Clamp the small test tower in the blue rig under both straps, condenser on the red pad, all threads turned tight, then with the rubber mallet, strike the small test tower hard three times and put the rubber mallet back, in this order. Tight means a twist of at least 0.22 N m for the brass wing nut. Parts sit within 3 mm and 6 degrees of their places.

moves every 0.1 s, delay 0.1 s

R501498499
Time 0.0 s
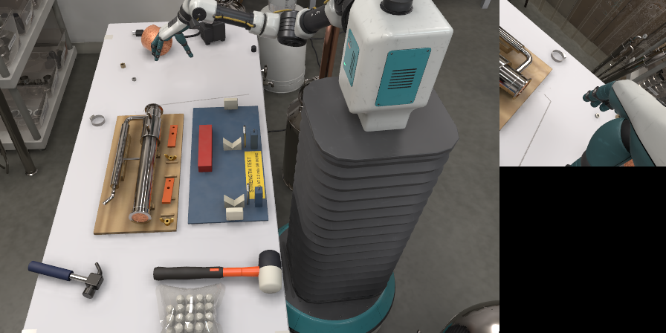C549 R436732579500600500401500489096t515488623i521606624m504606625r487607622l472604602e537701570

B499500504
B495500513
B491499526
B486498539
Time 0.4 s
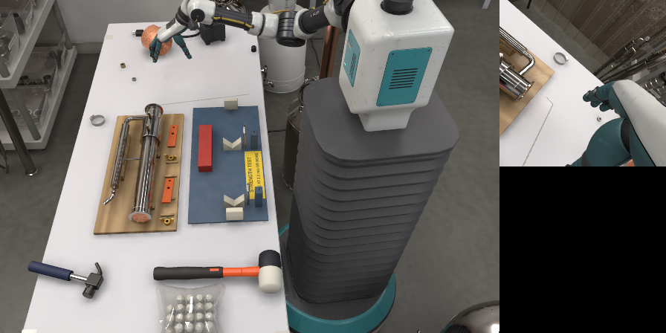C549 R434732575500600500401500487096t515488623i521606624m504606625r487607622l472604602e536701569

B482497551
B478497562
B476496569
B474496575
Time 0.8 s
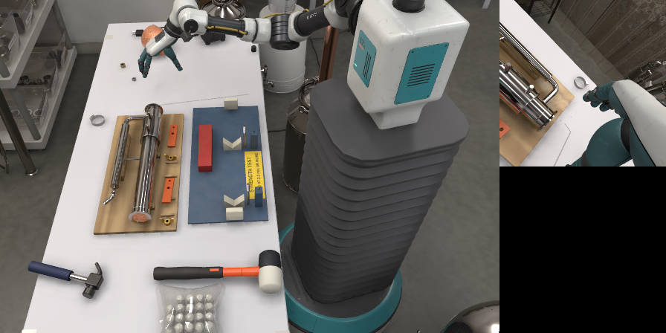C549 R428732554500600500404500472096t515488623i521606624m504606625r487607622l472604602e530701564

B474495577
B474495578
B474495576
B474496573
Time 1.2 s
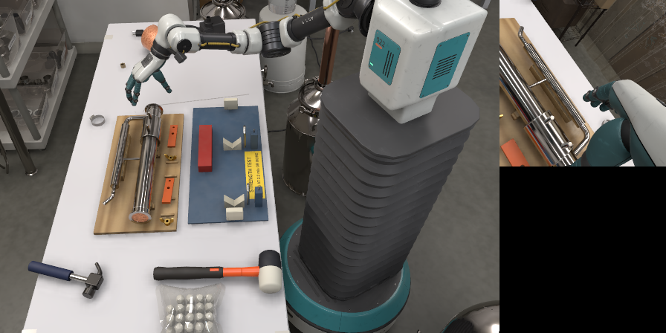C549 R424732521500600500413500451096t515488623i521606624m504606625r487607622l472604602e521701554

B477497566
B481497557
B484498546
B488498534
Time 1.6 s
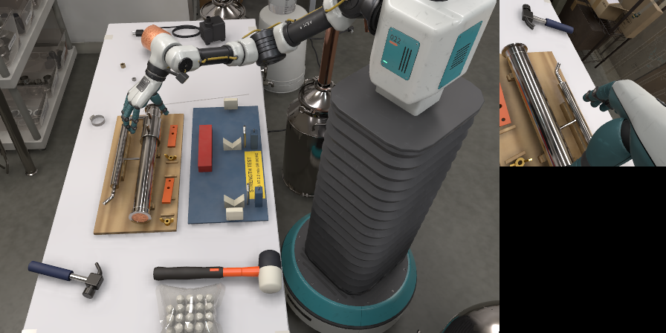C549 R427732495500600500423500436096t515488623i521606624m504606625r487607622l472604602e516701544

B493499522
hold
hold
hold
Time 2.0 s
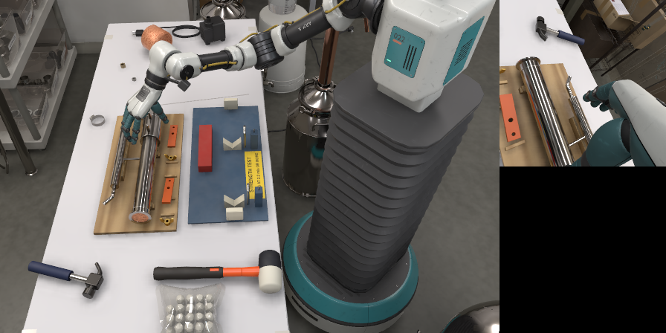C549 R428732487500600500427500432096t515488623i521606624m504606625r487607622l472604602e514701541

hold
hold
R502498501500502501500t500501500i500499500m500499500r500499500l500499500
R502498506498511504500t500512501i500488501m500488500r500488500l500491505
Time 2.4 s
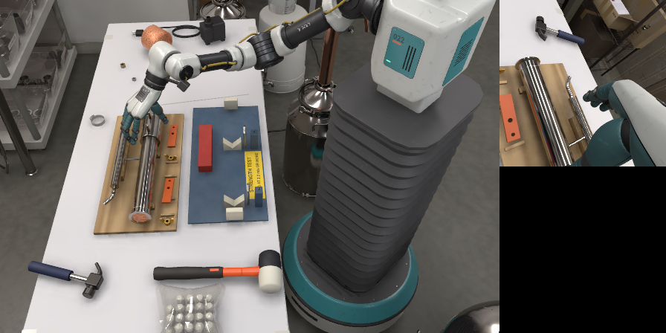C549 R428732487500600500427500432096t515488623i521606624m504606625r487607622l472604602e514701541

R502499512497520508500t500511501i500487501l500492504
R503499516496526511500t500514501i500487501m500488500r500489500
R503498516496528512500t500504500i500499500m500499500r500494500l501495502
R503498514495528512500t500513501i500494501m500497500r500494500l500496502
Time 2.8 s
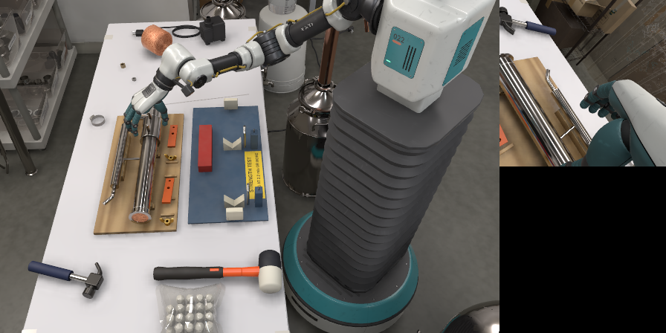C549 R428732492489599498412489454076t515502624i521591626m504593625r488594622l473594608e519703547

R503499513495527511500t500503500i500497500m500495500
R503504512496524510500t500502500m500495500r500497500
R502510512497521509500i500503499m500499500
R501521510498515506500t500510500i500498500m500498500
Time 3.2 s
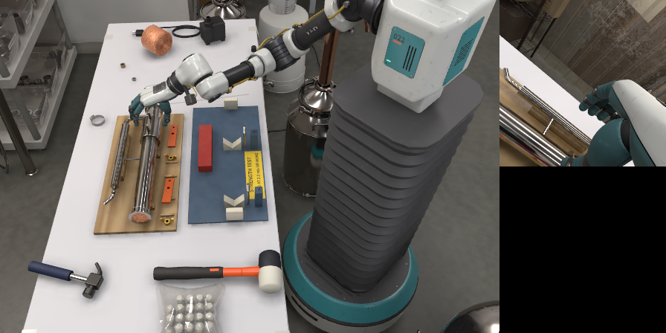C549 R428733497474596498404474487067t515507625i521588626m504589625r488589622l472590609e527709549

R501528508499509504500t500499500i500501500m500499500
R501535506500504502500t500505500i500496500m500497500
R501536505t500495500i500500499m500499500
R501525503
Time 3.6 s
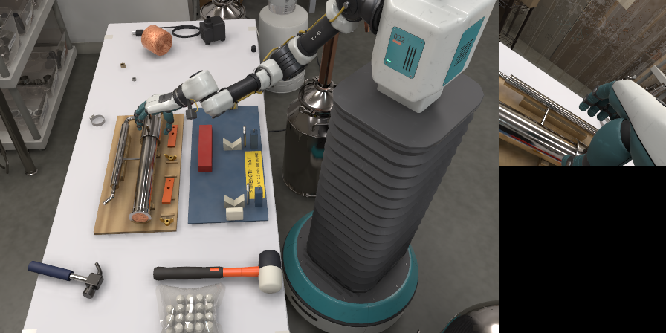C549 R428745501469595500405469499062t515510625i521587626m504588625r488588622l472590609e533714545

R501510501500500500500i500501500
hold
hold
R501498499
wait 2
R501496499
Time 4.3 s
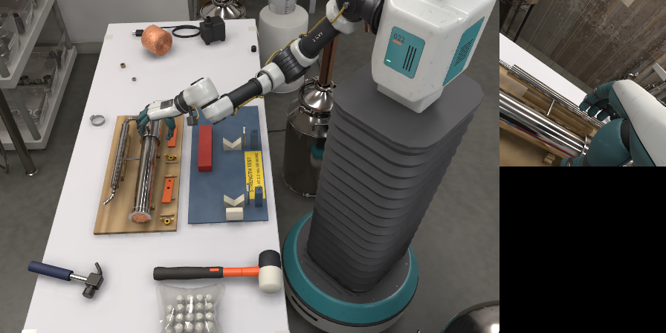C549 R428750501469595500405469499066t515507625i521588625m504587625r488588622l472590609e535716544

hold
hold
R501498499
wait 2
R496513499
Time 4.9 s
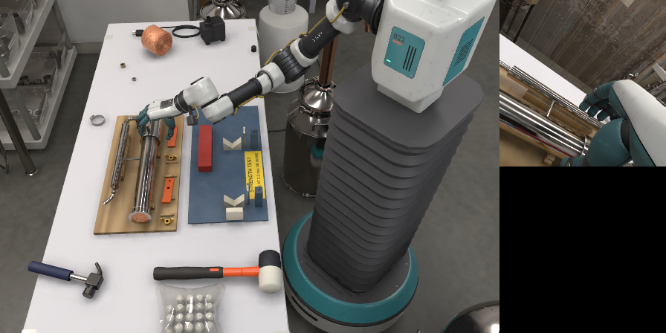C549 R428749501469595500405469499066t515507625i521588625m504587625r488588622l472590609e535716544

R490528498
R487538498
R487535498500501500500
R489533500
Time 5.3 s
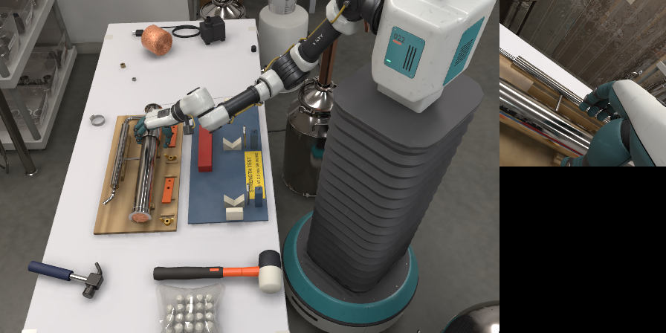C549 R424760500469595500405469499066t515507625i521588625m504587625r488588622l472590609e534718538

R491529500
R494523500
R496515499
R499507500
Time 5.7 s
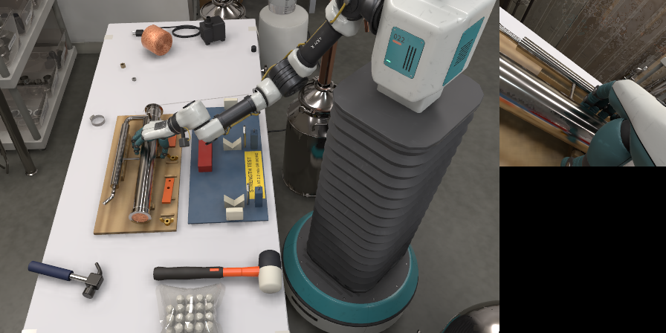C549 R420771500470595500405470500066t515507625i521588625m504587625r488588622l472591609e532718530

hold
hold
Rt500499499l500499500
hold
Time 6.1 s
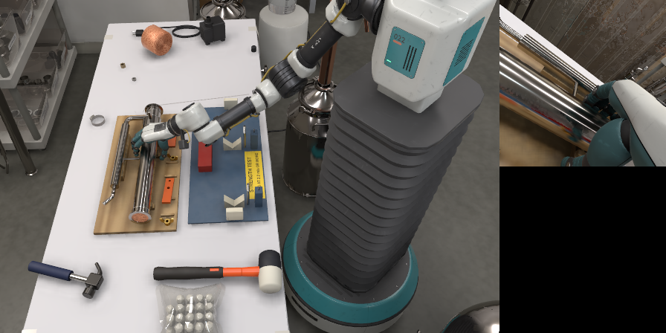C549 R420772500469595500405469500066t515507625i521587625m504587625r488588622l473591609e531718529

Rt500503500i500495500m500495500r500495500
R501499500t500505500
Rt500506500i500495500m500495500r500495500
Ri500495500m500495500r500495500
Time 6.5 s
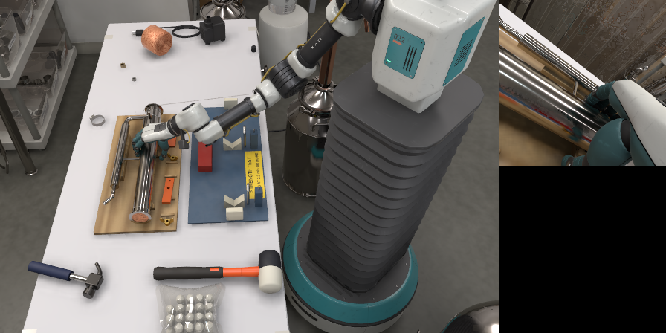C549 R420773500469595500405469500058t515510624i521583625m504583625r488584622l473591608e531718529

Rt500504500i500495500m500495500r500495500
Rt499504500i500495500m500495500r500499500
Rt499504500i500495500m500499500r500501500
Rt499504500i501500500r500501500
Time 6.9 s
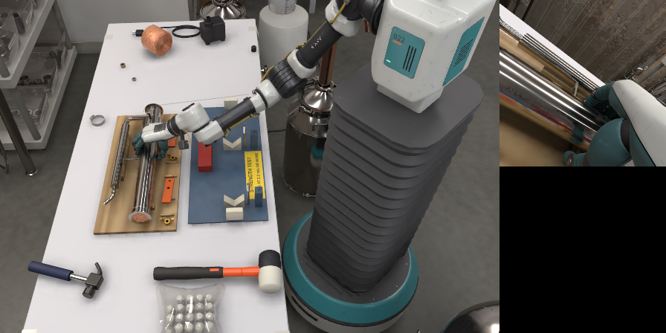C549 R419773500469595500405469500050t516514624i521578625m504579626r488581622l473590608e531718529

Rt499504500i500501500m500501500
Rt499504500
Rt499499500i500499500m500499500l499498501
Rt500506499i500495499m500497499r500499500l499497501
Rt501516497i500490499m500494499r500498500
Rt501526493i499485497m500492498r500496499
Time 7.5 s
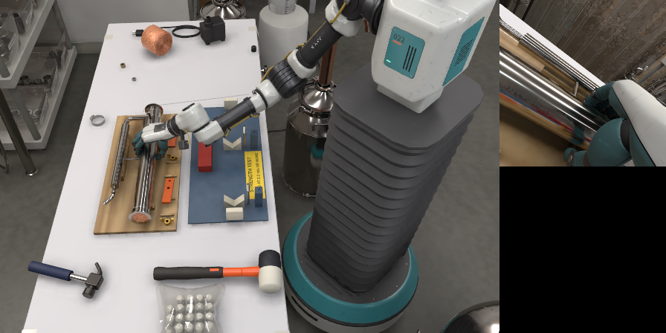C549 R420773500469595500405469500046t516518624i521578625m504579626r488582622l473590609e531718529

Rt501523493i499485497m500492498r500496499l500497501
Rt501524493i499483497m500489498r500496500
R502494501r500496500l499496501
R502488501t501524493i500483497l499497501
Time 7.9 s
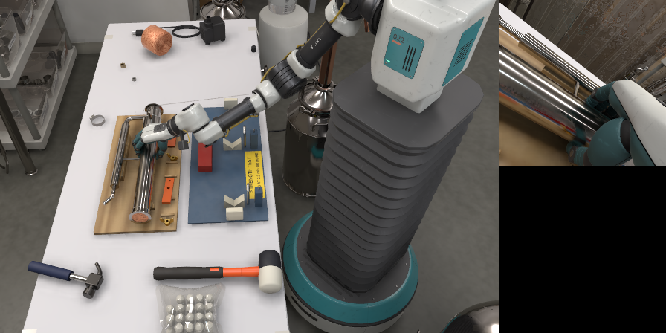C549 R419773500469595500405469499036t516525623i521575625m504577625r488580621l474589609e531718528

R505476501
R509461502t501525492i500483496r500496500l499500500
R514447501
R517436501r500496499
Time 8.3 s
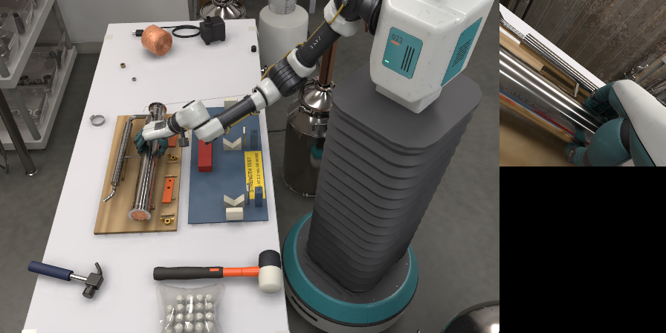C549 R421769501471596500404471500036t517523624i521574625m504575626r488578622l473586610e533718533

R522443501
R526453502
R534469504
R541478505
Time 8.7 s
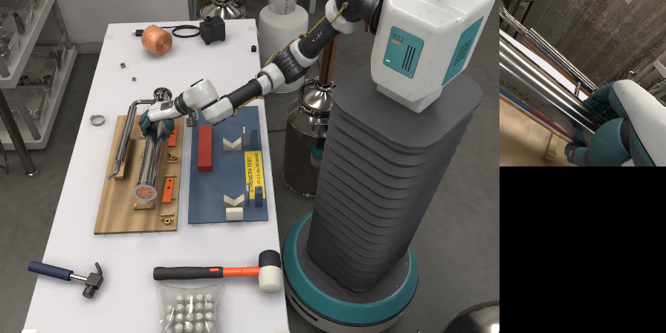C549 R429751502470595500405470500036t517523624i521573625m504574626r487577622l472587610e536716545

R548486506
R552490507
R553493507
R553494507
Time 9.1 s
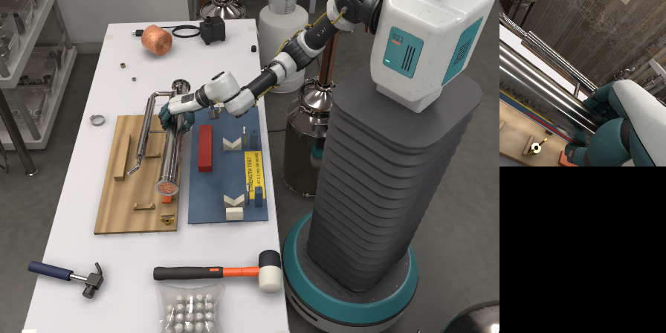C549 R446747505470595500405470500036t517523624i521573625m504574626r487577621l472587610e545714559

R553495506
R553495506
R553496506
R551498506
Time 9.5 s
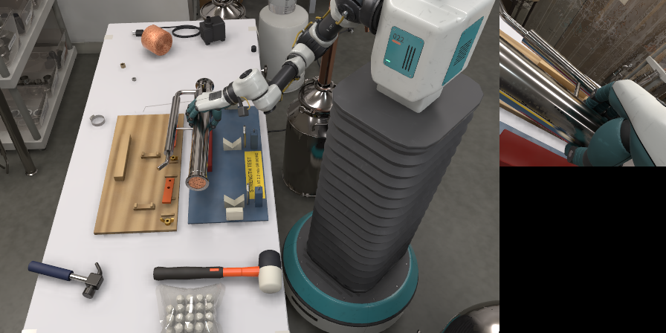C549 R469747508470595500405470500036t517523624i521573625m504574626r487577621l472587610e562711570

R547503506
R541511505
R529511502
R515505500
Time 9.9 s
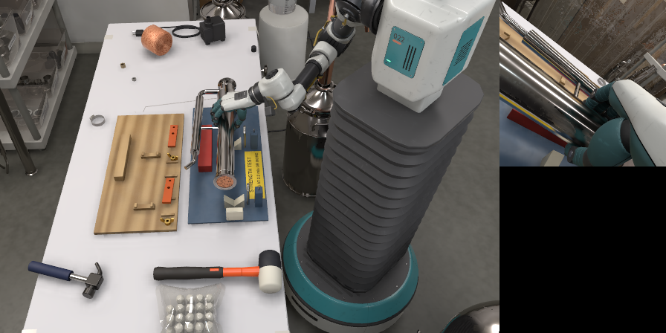C549 R484750510470595500405470500036t517523624i521573625m504574626r487577621l472587610e575711571

R504497498500499501500
hold
R501495499
R501496499501500501500
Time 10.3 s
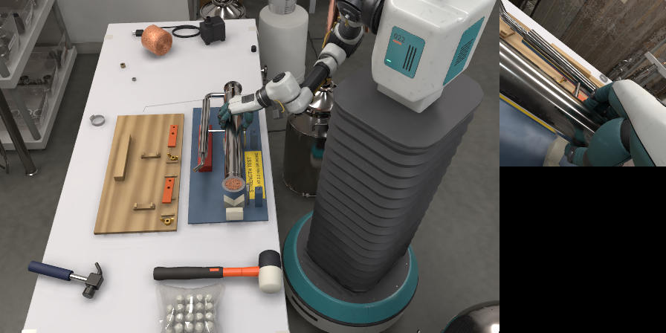C549 R488753511469595499405469500036t517523624i521573625m504574626r487577621l472587610e580711570

R500503498506498503500
R498512497511497504500
R498520497511497504500
R499522497507498503500
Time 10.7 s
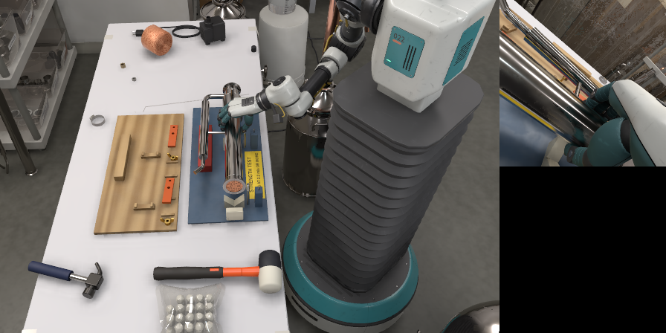C549 R487756511467594505406467496036t518523624i521573625m504574626r487577621l472587610e583714566

R500522498504499502500
R501519499
R501512499t499528491i499486497l500499500
R501506499
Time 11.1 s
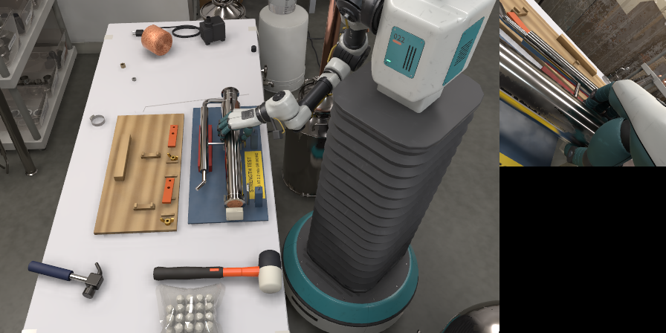C549 R486767511465593511406466491036t518523624i521573625m504574626r487577621l472587610e585717560

R503505501
R503503501
R502500501
hold
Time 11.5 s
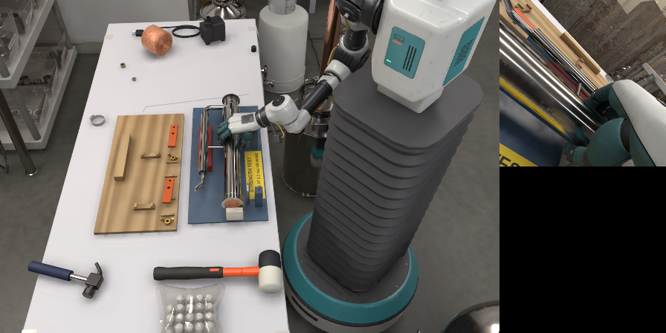C549 R486770510464593511407465491036t519524624i520574625m504575625r487577621l473586610e585718559

R502499501
hold
hold
R501502501500500499500t498514497i500492499m500495499r500498500
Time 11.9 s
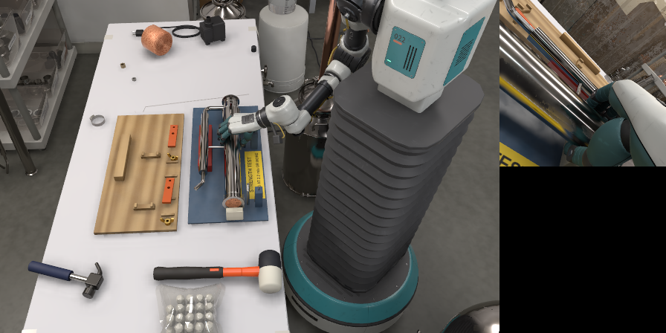C549 R486770510464593511407465491036t519524624i520574625m504575625r487577621l473586610e585718559

Rt501500500i500500501m500499500r500499500
Rt500498500i500502500m500502500r500502500l500501500
Rt500498500i500504500m500504501r500505500l500504500
Rt498490499i500510499m500511500r500511500l500508498
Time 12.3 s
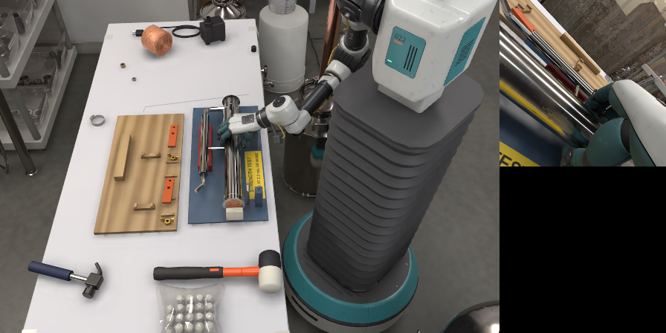C549 R486771510464593511407464491042t520519625i520575626m504576625r487577621l473586610e585718559

Rt496488499i500511499m500512500r500508500
R501500500t494487500i500506500m500508500r500503500l500502499
Rt493490500i500501500m500499500r500499500l500496501
Rt492492500l500495501
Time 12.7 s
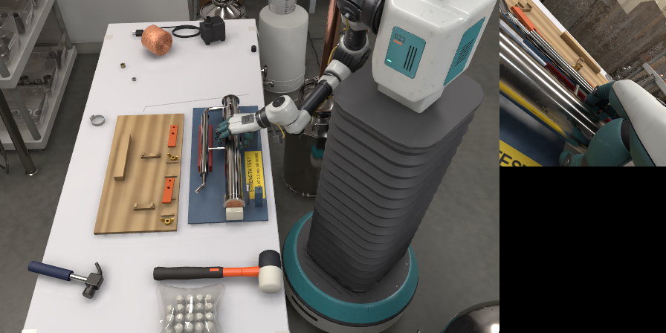C549 R486771511464593511407465491062t520511624i521586625m504588625r487587621l473593608e585718559

Rl500495501
Rt494499499
Rt496501499
Rt497502500
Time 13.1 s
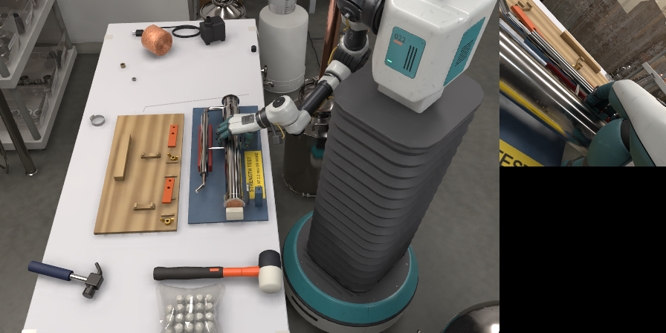C549 R486771510464593511407465492067t514504624i520585625m504585625r487585621l473587609e585718559

Rt499500500i501495500m500495500r500495500l500494500
Rt501501500
Rt502501500i500495500m500495500r500495500l500495500
Ri500495500m500495500r500495500l500495500
Ri500495500m501500500r500495500l500495500
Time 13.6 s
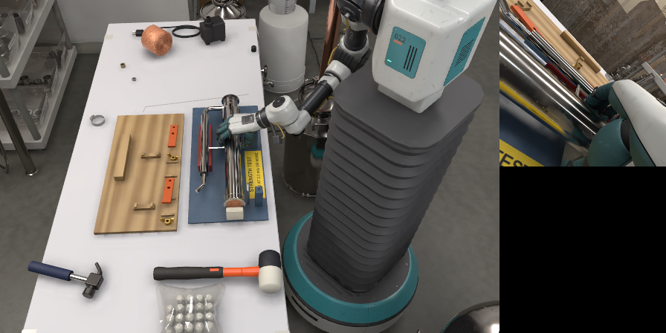C549 R486771511464593511407465492061t515504624i521580625m504581625r487581622l473581609e585718559

Ri500495500r500495500l500495500
Ri500495500m500501500r501500500l500495500
Rt499504500i499500500l500499500
Rt500516500i500495499m500496499r500498500
Rt501527498i500490498m500493499l500499500
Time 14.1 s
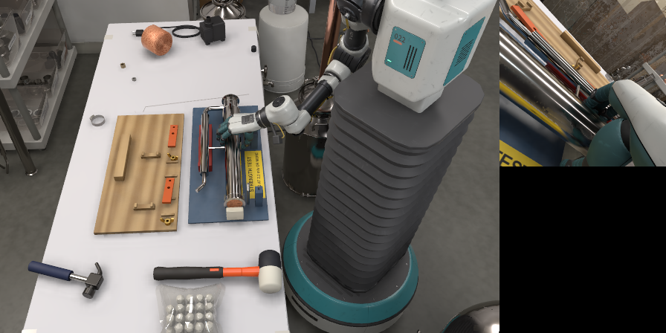C549 R486771511464593511407465491059t516505624i521575625m504581625r488578622l473576609e585718559

Rt501534495i500485496m500491498r500496499l500498500
Ri499485497
Rt499531493i499482496m500489498r500496499
R500498499t499532493m500488498
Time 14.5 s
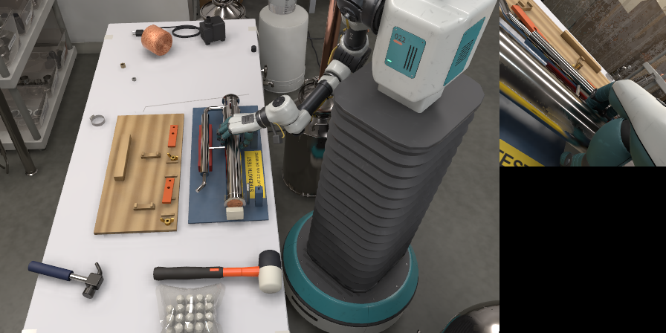C549 R486771511465593511406466491041t518519624i521572625m504578625r488576621l472576609e585718559

Rt499524494i500481496m501487498r500497500l500498500
R502498498r500497500l500498500
R502499498
R502500498
hold
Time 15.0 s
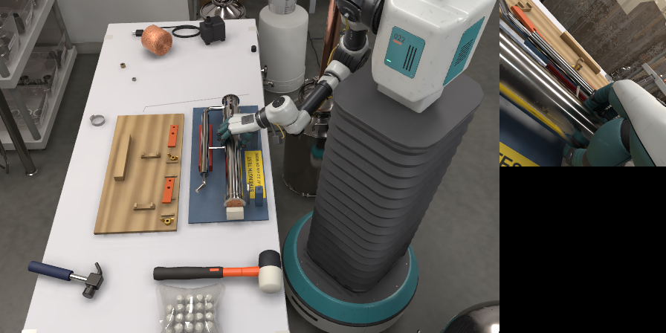C549 R486771510464593511407465491039t518520624i521571625m504576625r487575621l472575609e585718559

Rt499525493m500489498r500496499l500498500
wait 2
Rt499513497i500491498m501495499r500499500l500499500
Rt500501500i500501500m501500500r500501500l500501500
Rt500498500i500502500m500502500r500503500l500503500
Rt500496500i500504500m500504500r500504500l500504500
Rt499490500i500512500m500510500r500510500l500512500
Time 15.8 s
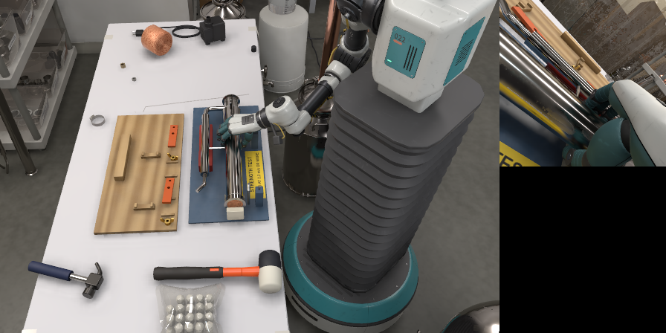C549 R486771510464593511407465491043t519519624i521574626m504579625r487577621l472577609e585718559

Rt497488500i500513499m500511500r500508500l500510500
Rt496489500i500509500m500506500
Rt495493500i500502500m500498500
Ri500499500
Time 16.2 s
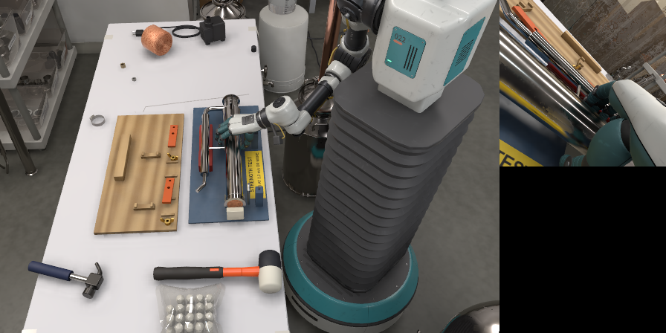C549 R486771510465593511407465491066t517507624i521586625m504588625r487585621l472587609e585718559

Rt496499500
Rt497501500
Rt498503500
Rt499504500
Rt499505500
Rt500505500
Rt501501500i500495500m500495500r500495500l500495500
hold
